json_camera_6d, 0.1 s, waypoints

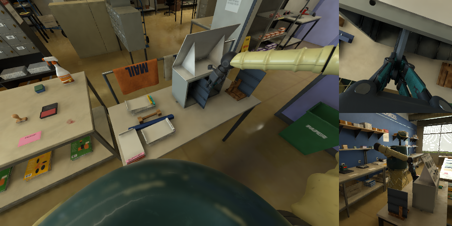R 281 -189 823, -16 38 91, 88 -37 31, 8. Base. Head 8 51. Camera 765, 0 -62 -78
{"arm": {"position": [0.281, -0.189, 0.823], "rotation": [-0.452, -0.848, 0.276, 0.878, -0.367, 0.307], "gripper": 0.008}, "base": [0.000, 0.000, 0.000], "head": [0.136, 0.897]}

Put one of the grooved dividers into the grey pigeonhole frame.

{"arm": {"position": [0.274, -0.201, 0.830], "rotation": [-0.451, -0.853, 0.263, 0.877, -0.370, 0.305], "gripper": 0.000}, "base": [0.000, 0.000, 0.001], "head": [0.138, 0.897]}
